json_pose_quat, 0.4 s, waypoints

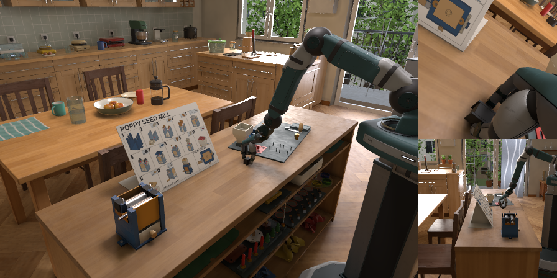R 338 -467 816, 8 16 -98, 29 -95 -13, 9, tips 15 30 125, 15 63 125, 7 44 65. Base. Camera 973 567 1474, -35 -84 -42, -92 39 1
{"arm": {"position": [0.338, -0.467, 0.816], "rotation": [0.074, -0.986, -0.142, -0.052], "gripper": 0.009, "thumb": [0.015, 0.030, 0.125], "index": [0.015, 0.063, 0.125], "middle": [0.007, 0.044, 0.065]}, "base": [0.000, 0.000, 0.000]}

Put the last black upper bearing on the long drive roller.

{"arm": {"position": [0.341, -0.468, 0.816], "rotation": [0.046, -0.938, -0.337, 0.070], "gripper": 0.000, "thumb": [0.016, 0.038, 0.123], "index": [0.016, 0.058, 0.124]}, "base": [0.000, 0.000, -0.001]}
